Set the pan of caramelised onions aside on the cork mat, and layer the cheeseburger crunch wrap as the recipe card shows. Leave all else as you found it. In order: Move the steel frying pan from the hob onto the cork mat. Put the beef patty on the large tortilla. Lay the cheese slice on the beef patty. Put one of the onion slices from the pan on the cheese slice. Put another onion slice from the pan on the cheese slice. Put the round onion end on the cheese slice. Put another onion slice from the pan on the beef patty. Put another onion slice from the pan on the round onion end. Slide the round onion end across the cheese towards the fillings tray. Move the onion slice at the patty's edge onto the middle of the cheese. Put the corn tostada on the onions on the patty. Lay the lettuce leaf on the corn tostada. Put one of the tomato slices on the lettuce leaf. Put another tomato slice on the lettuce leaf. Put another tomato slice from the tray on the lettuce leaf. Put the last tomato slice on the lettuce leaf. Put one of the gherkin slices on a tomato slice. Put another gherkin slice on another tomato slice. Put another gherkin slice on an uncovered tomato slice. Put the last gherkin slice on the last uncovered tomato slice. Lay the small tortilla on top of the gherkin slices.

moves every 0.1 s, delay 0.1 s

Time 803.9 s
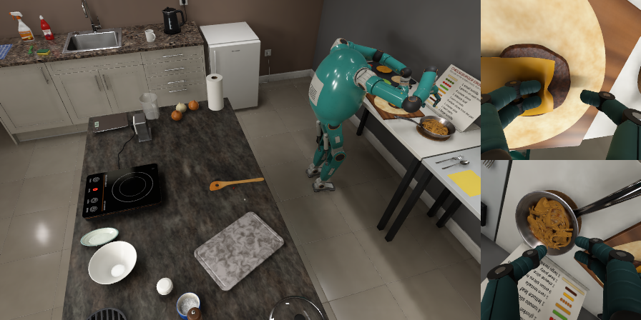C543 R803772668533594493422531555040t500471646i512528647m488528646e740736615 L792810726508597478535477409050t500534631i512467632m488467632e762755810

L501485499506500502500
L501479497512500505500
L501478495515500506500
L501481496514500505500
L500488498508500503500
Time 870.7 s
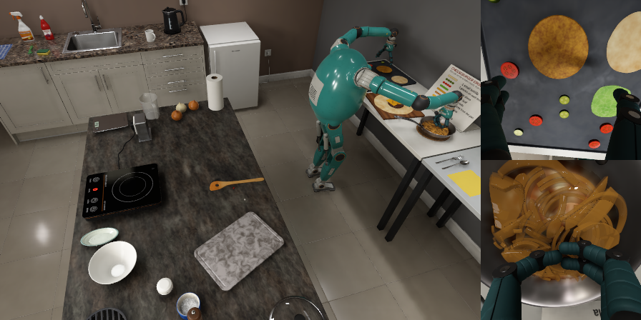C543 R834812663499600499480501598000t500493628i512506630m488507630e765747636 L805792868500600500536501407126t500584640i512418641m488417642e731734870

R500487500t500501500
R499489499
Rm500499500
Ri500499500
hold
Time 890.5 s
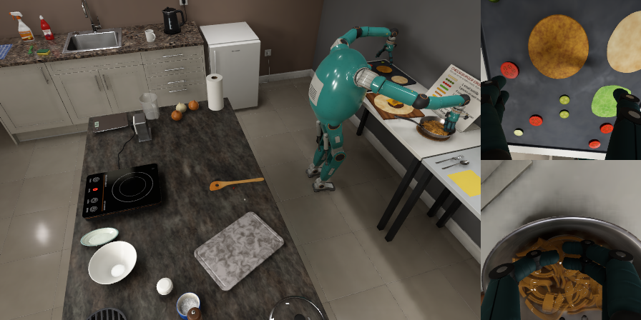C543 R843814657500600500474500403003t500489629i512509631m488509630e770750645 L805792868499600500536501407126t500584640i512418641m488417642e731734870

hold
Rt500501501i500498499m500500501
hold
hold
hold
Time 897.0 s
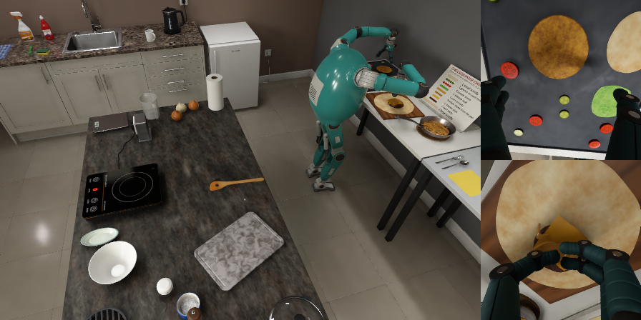C543 R785802742500599489531510595000t500490629i512506630m488507630e782747674 L805792868499600500536501407126t500584640i512418641m488417642e731734870

R500504506493456502500e504492517
R500504505494460502500e503492515
R500505505495466501500e501495511
R500507504497476501500
R500511503498487501500
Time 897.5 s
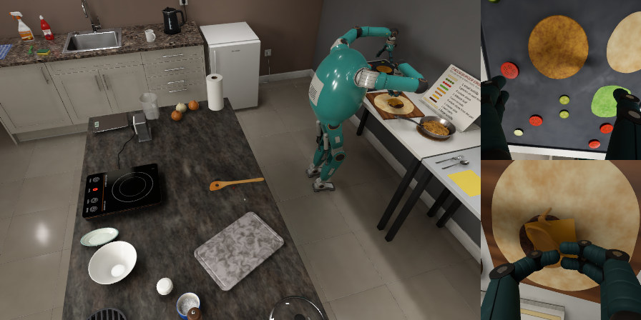C543 R785805745508598481465520591000t500490629i512506630m488507630e783745681 L805792868500600500536501407126t500584640i512418641m488417642e731734870

R500515501499495500500
R501515501
R500510500
hold
hold
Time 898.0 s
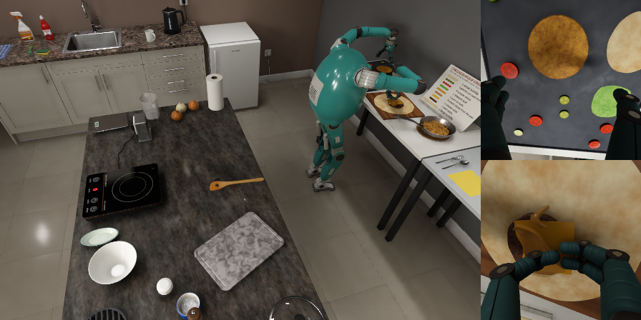C543 R785810745509598481461521589000t500490629i512506630m488507630e782748682 L805792868499600500536501407126t500584640i512418641m488417642e731734870

hold
hold
Rt500498500i500503500m500502500
Rt500494501i500508500m500507500
Rt500491501i500511500m500511500
hold
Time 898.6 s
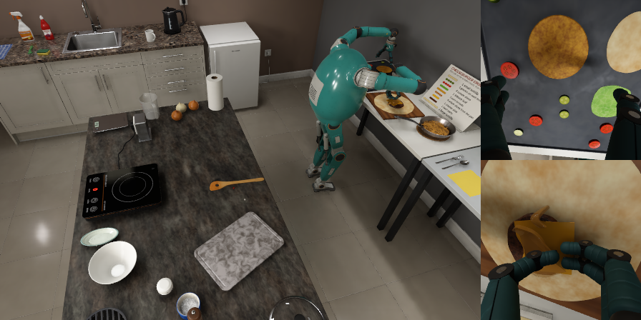C543 R785810745509598481461521590007t500487629i512511630m488510630e782748682 L805792868499600500536501407126t500584640i512418641m488417642e731734870

hold
hold
hold
hold
R500500501
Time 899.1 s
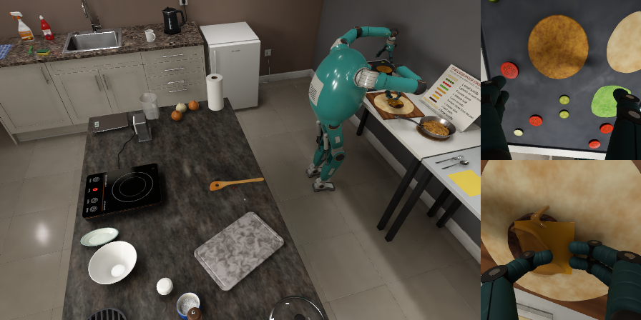C543 R785810745509598481461521590020t500481629i512518630m488518630e782748682 L805792868499600500536501407126t500584640i512418641m488417642e731734870

R499500502
hold
R500499502
R500499502
R499498502
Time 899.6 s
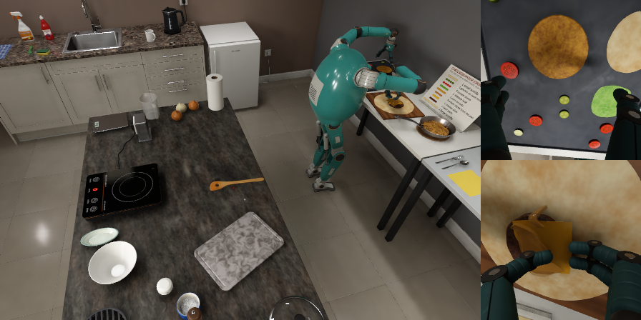C543 R785810746509598481461521590020t500481630i512518630m488518630e782748682 L805792868499600500536501407126t500584640i512418641m488417642e731734870

R499490501
R499480501
R502473498e503473497
R505470491500500501500e502468490
R513476476502500501500e498478472
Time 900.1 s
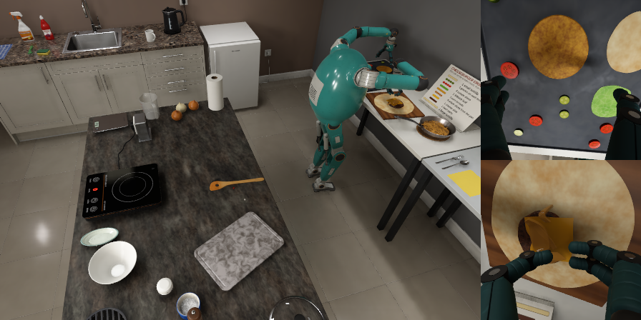C543 R785801746509598481461521590020t500481630i512518630m488518630e783741683 L805792868499600500536501407126t500584640i512418641m488417642e731734870

R522486461503500501500
R528493452503500502500
R529494450503500502500
R529495450503500501500
R529496451503500501500
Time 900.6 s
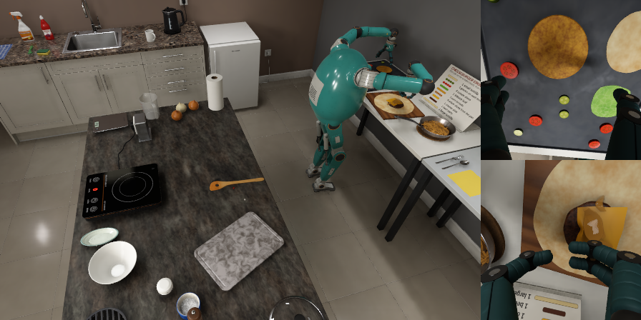C543 R800794720506599487460514591020t500481630i512518630m488518630e777734655 L805792868500600500536501407126t500584640i512418641m488417642e731734870

R529497451503500501500
R529497450502500501500
R529498450503500501500e482494473
R529498450504500501500e483498476
R530498450504500501500
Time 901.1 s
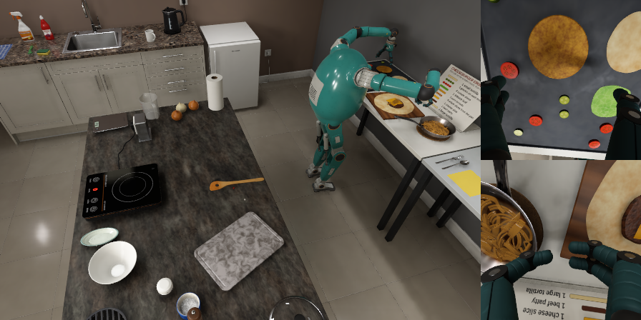C543 R816792692503600493460507591020t500481630i512518630m488518630e767732638 L805792868500600500536500407126t500584640i512418641m488417642e731734870

R529500450503500501500
R529499451503500501500
R528500453503500501500
R523500461502500501500
R517500472501500500500
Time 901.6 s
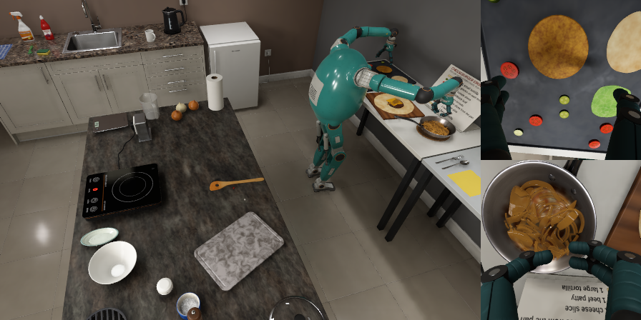C543 R830792668500600499460501592020t500481630i512518630m488518630e763733634 L805792868500600500536501407126t500584640i512418641m488417642e731734870

R509500485
R503500495
hold
R500500501500500500500
R501501501
R508504499
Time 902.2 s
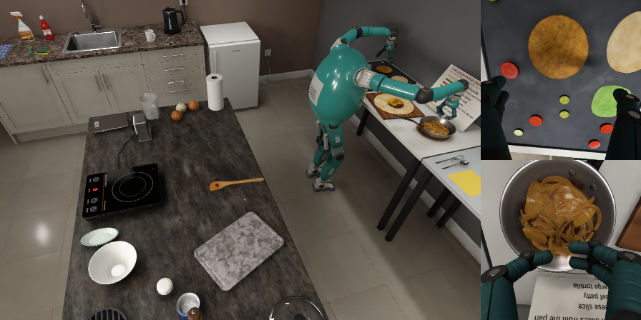C543 R833792662500600500460500592020t500481630i512518630m488518630e764734634 L805792868500600500536501407126t500584640i512418641m488417642e731734870

R516509497
R523514497500501500500
R526516497500502500500
R523514497
R516510497500501499500
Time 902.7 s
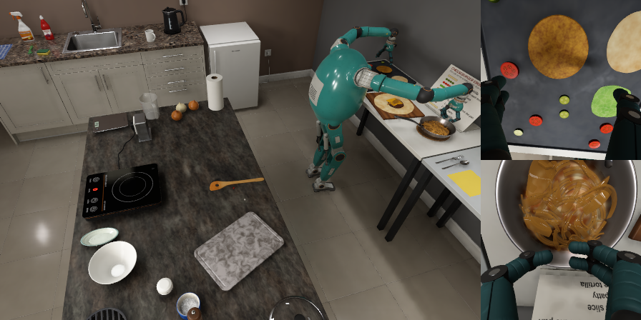C543 R844799661499600500462499592020t500481630i512518630m488518630e772739645 L805792868499600500536501407126t500584640i512418641m488417642e731734870

R508505498
R503501499
hold
hold
R496512499500496500500
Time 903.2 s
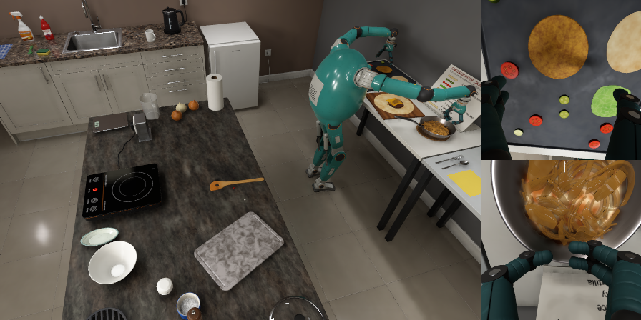C543 R847801660500600500462500593020t500481630i512518630m488518630e773739648 L805792868500600500536501407126t500584640i512418641m488417642e731734870

R493523497500492500500
R494526497500494500500
R498523499e499507499
R500519501
R500513501
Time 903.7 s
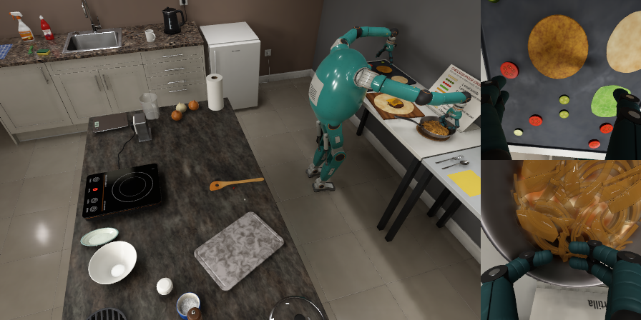C543 R845812659500600500455500589020t500481630i512518630m488518630e772744646 L805792867499600500536501407126t500584640i512418641m488417642e731734870

R500507500
hold
hold
hold
hold
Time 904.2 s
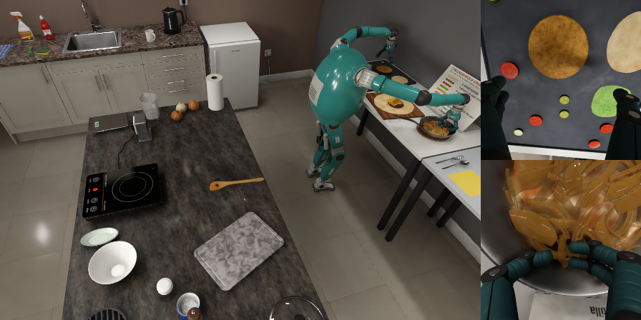C543 R845815659500600500455500589020t500481630i512518630m488518630e772745646 L805792868500600500536501407126t500584640i512418641m488417642e731734870

R500501500t500506500i500495500m500495500
R500502500
R500503500i500495500m500495500
R500503500t500504500i500495500m500495500
R500503500i500495500m500495500
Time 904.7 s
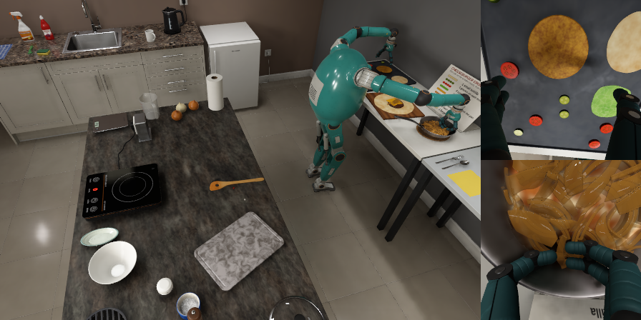C543 R845815659500600500455500589009t500487630i512513631m488513630e772745646 L805792868500600500536501407126t500584640i512418641m488417642e731734870

Rt500499500i500499500m500499500
R500504500t500500498i500499499m500499499
Ri500500499
Rt500502499i500499500m500498500
R500503499m500499500
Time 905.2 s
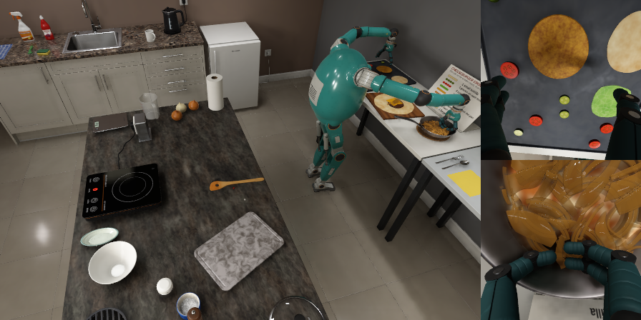C543 R845815659500600501455499589009t500486629i512512630m488512630e772746647 L805792868499600500536501407126t500584640i512418641m488417642e731734870

hold
hold
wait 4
R500502499
R500501499
R500500499t500501500
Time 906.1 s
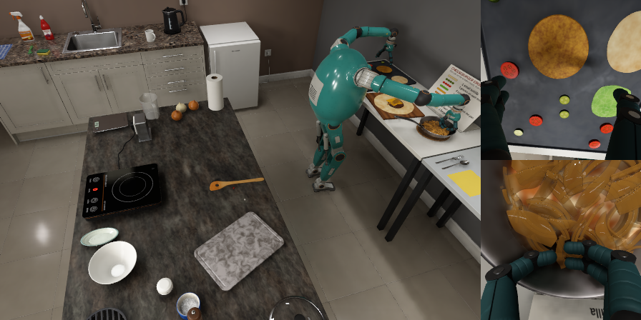C543 R845815659500600501455499589009t500486629i512512630m488512630e772746646 L805792868499600500536501407126t500584640i512418641m488417642e731734870

R500499500
R500498500
R500498500i500499499
R500498500
R500498500
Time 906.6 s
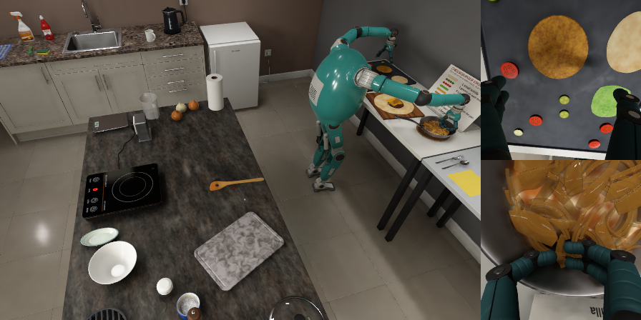C543 R845814659500600500455500589008t500486629i512511631m488512630e772745646 L805792868500600500536501407126t500584640i512418641m488417642e731734870

R500498500i500499500
R500498500
R500495500
R500492500
R499489500
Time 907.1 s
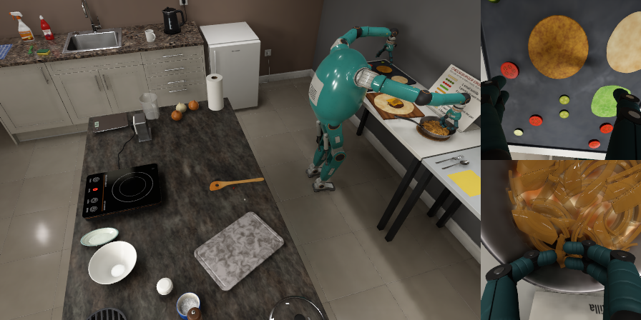C543 R845813659500600500455500589008t500486629i512511631m488512630e772744646 L805792868500600500536501407126t500584640i512418641m488417642e731734870

R498486500
R496479501
R493472501
R491470500
R491474500
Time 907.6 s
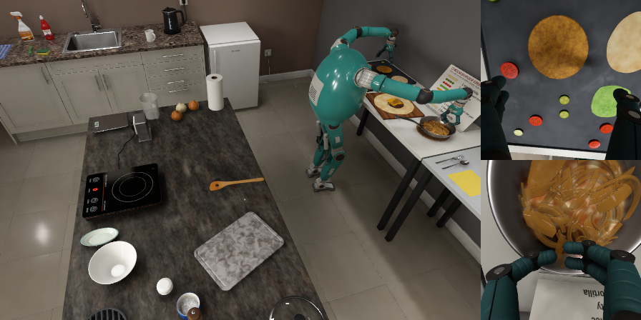C543 R843801659500600500455500589008t500486629i512511631m488512630e769738641 L805792868500600500536501407126t500584640i512418641m488417642e731734870

R495485500
R498495500
R500500500
hold
R499500502
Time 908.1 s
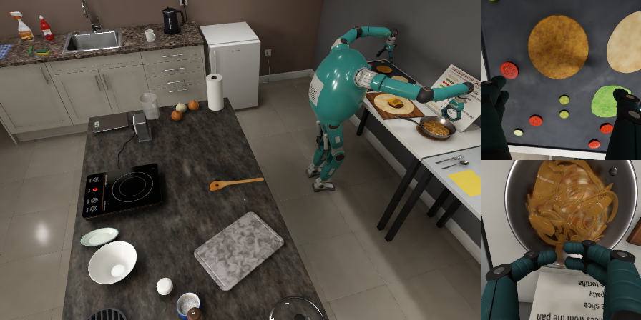C543 R841795659500600500455500589008t500486629i512511631m488512630e768736640 L805792868499600500536501407126t500584640i512418641m488417642e731734870

R492500513
R484499526e496496494
R478498539e497495495
R473497548500500501500e499497498
R470499551e502499502
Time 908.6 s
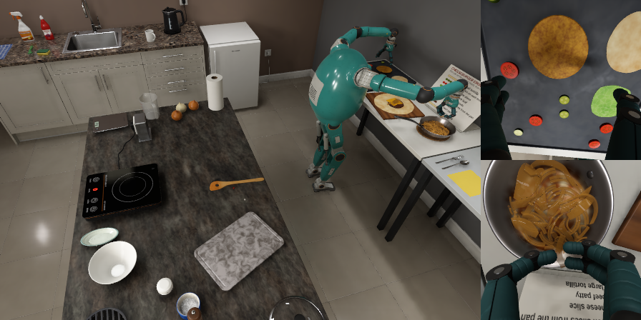C543 R833794673500600500455500589008t500486629i512511631m488512630e767735638 L805792868499600500536501407126t500584640i512418641m488417642e731734870

R471499551
R471499551
R471500550
R471501551
R471502551
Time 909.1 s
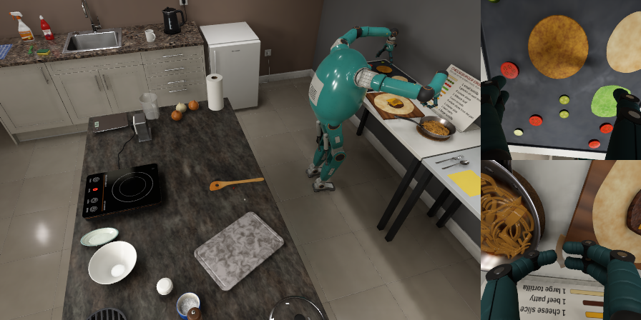C543 R817794701500600500455500589008t500486629i512511631m488512630e771736644 L805792868499600500536501407126t500584640i512418641m488417642e731734870

R471503550e514503525
R471504550e515502529
R472505550500500501500
R473505549
R477504540500500500500
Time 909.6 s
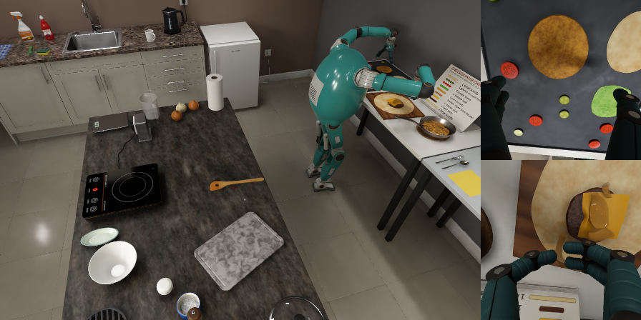C543 R801796730500600500455500589008t500486629i512511631m488512630e779738660 L805792868499600500536501407126t500584640i512418641m488417642e731734870

R483503529
R491502515
R497501504
hold
hold
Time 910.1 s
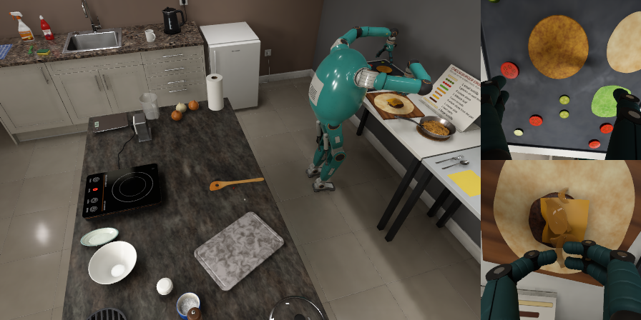C543 R795797740500600500455500589008t500486629i512511631m488512630e781740667 L805792868500600500536501407126t500584640i512418641m488417642e731734870

R491507494500496500500
R482513488500493500500
R482516487500493500500
R487517491500495500500
R493519495500497500500
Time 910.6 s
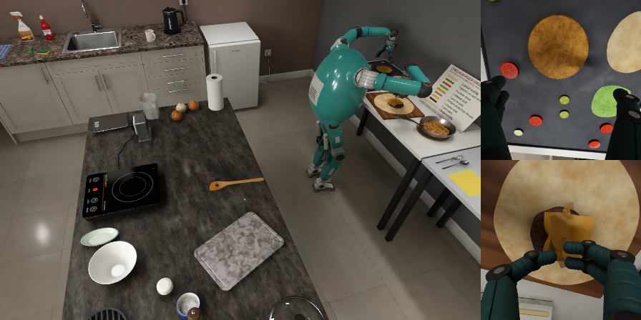C543 R788803736500600500448500585008t500486629i512511631m488512630e779743661 L805792867500600500536501407126t500584640i512418641m488417642e731734870

R498517498
R500510500
hold
hold
Rm500499500
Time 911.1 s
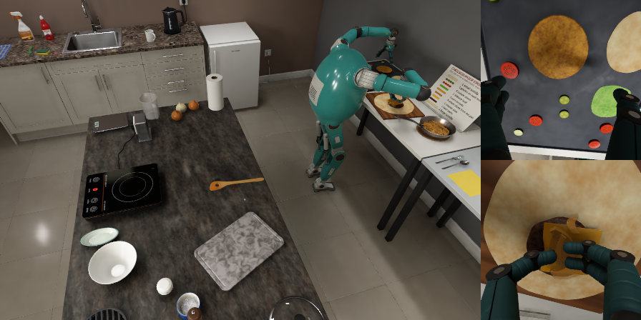C543 R787808735500600500446500584008t500486629i512511631m488512630e779746661 L805792868500600500536501407126t500584640i512418641m488417642e731734870

hold
hold
Rt500499500i500501500m500501500
Rt500498500i500503500m500503500
Rt500496500i500504500m500504500
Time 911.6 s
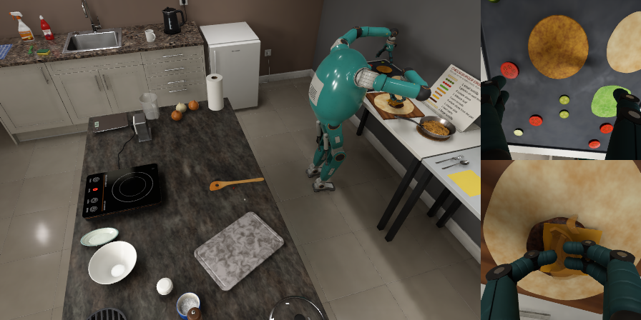C543 R787808735500600500446500584008t500486629i512511631m488512630e779746661 L805792868499600500536501407126t500584640i512418641m488417642e731734870

Rt500493500i500508500m500507500
Rt500493500i500508500m500507500
hold
Rt500498500
hold
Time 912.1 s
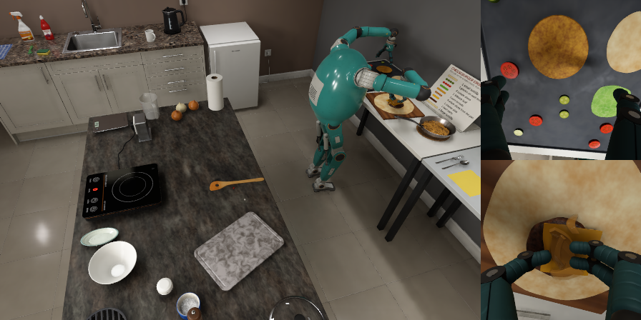C543 R787808735500600500446500584024t500478629i512520631m488519630e779746661 L805792868499600500536501407126t500584640i512418641m488417642e731734870

Rm500501500
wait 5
R500498500
R500491500
R499484500
R496480500
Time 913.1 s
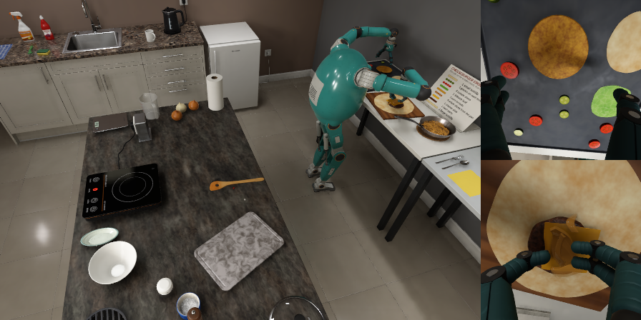C543 R787806735500600500446500584026t500478629i512521631m488521630e779745661 L805792868499600500536501407126t500584640i512418641m488417642e731734870

R491480500
R487484500
R485489500
R490495500
hold
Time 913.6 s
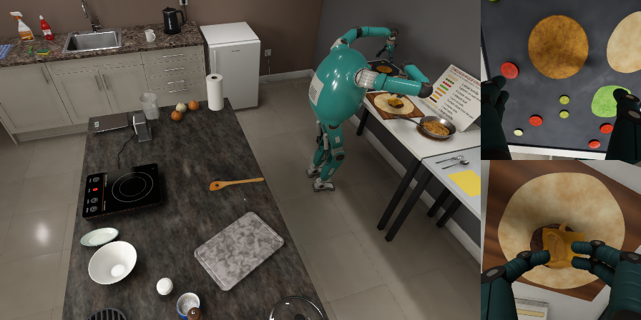C543 R781797735501600500446500584026t500478629i512521631m488521630e779740660 L805792868499600500536501407126t500584640i512418641m488417642e731734870

R500500500
hold
R501501500499500500500t500496500i500504500m500504500
R506507501497500498500t500491501i500509500m500509500
R512514502494500497500i500508500m500508500
R513518501494500497500t500495500
